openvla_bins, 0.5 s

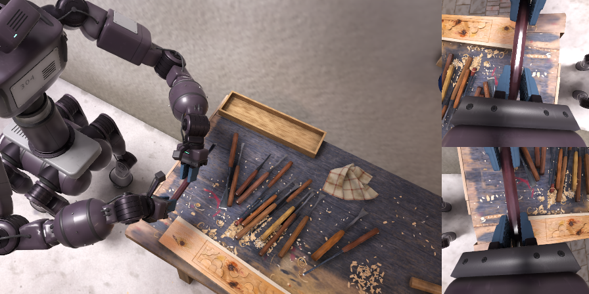R -165 179 1255, 52 3 85, 82 26 -51, 20. L -106 97 1307, -16 95 26, -81 -28 51, 20. Camera 1321, 2 -52 -86

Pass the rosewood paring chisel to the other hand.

128 128 128 127 128 129 110 128 128 128 128 128 128 0
